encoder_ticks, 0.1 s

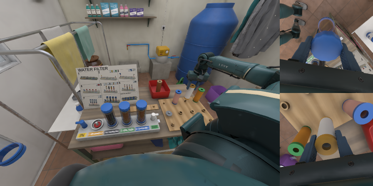R joints 101 98 -107 83 -91 83 -150, 313 -633 155, 1 0 -100, 71 71 1, 37. L joints 125 52 -98 109 -64 101 151, 392 224 378, 0 0 -100, 100 6 0, 57. Torso joints 470. Base. Head -35 42. Camera 98 -48 565, 61 -42 -67, -57 -82 0
3198,3164,832,2994,1018,2996,343,37,3465,2641,929,3286,1325,3200,3766,57,470,0,0,2048,1655,2526

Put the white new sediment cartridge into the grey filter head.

3229,3169,913,3034,1001,3106,371,0,3465,2641,929,3286,1325,3201,3766,47,470,0,0,2048,1655,2526
